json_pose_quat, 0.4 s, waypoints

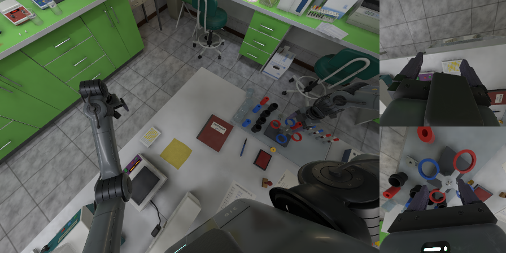R 147 -675 146, 0 0 -100, -91 41 0, 72. L 662 145 228, 14 10 -99, 4 -99 -10, 94. Camera 208 -28 814, 31 -18 -93, -50 -86 0
{"right": {"position": [0.147, -0.675, 0.146], "rotation": [0.002, -0.542, 0.840, 0.000], "gripper": 0.072}, "left": {"position": [0.662, 0.145, 0.228], "rotation": [0.051, -0.996, -0.016, -0.070], "gripper": 0.094}}

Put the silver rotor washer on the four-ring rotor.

{"right": {"position": [0.195, -0.736, 0.165], "rotation": [-0.002, -0.468, 0.884, -0.001], "gripper": 0.045}}
